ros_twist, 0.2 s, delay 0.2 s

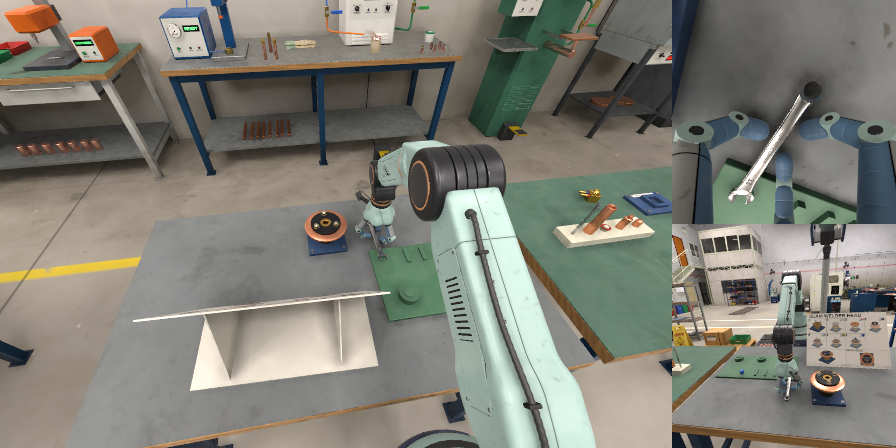R 609 -42 864, 0 -1 -100, -1 -100 1, 34, tips 0 -25 133, 22 12 132, -21 12 132. Base. Camera 49 195 1551, 67 -13 -73, -18 -98 0

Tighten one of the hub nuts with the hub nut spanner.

twist: {linear: {x: -0.003, y: -0.002, z: 0.003}, angular: {x: 0.00, y: 0.00, z: 0.00}}
gripper: {position: 0.033}
thumb: {thumb_x: 0.000, thumb_y: 0.000, thumb_z: 0.000}
index: {index_x: 0.000, index_y: 0.000, index_z: 0.000}
middle: {middle_x: 0.000, middle_y: 0.000, middle_z: 0.000}
cmd_vel: {linear: {x: 0.000, y: 0.000}, angular: {z: 0.00}}
